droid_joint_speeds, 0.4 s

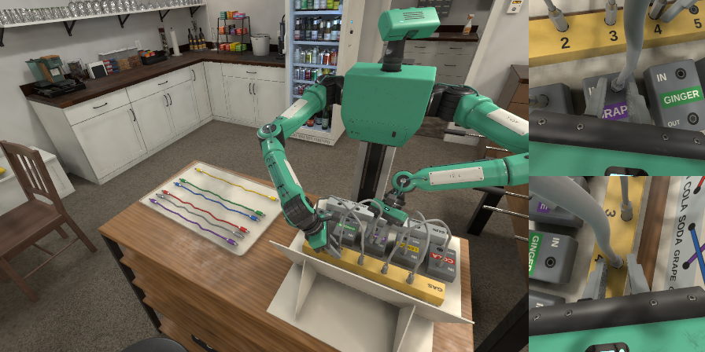R joints 77 16 -87 59 116 -70 -75, 694 10 70, -20 57 -80, 95 32 -1, 27. L joints 89 39 -113 119 37 -57 79, 584 104 70, 57 -21 -79, -36 -93 -1, 27. Torso joints 700. Base. Camera 1287 115 775, -70 -42 -57, -48 87 -5

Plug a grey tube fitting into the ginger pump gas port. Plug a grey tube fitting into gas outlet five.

[0.12, 0.12, 0.09, 0.05, 0.03, -0.18, 0.02, 0.76, 0.18, 0.15, 0.07, 0.31, 0.15, -0.18, -0.02, 0.76, -0.001, 0.000, 0.000, 0.000]
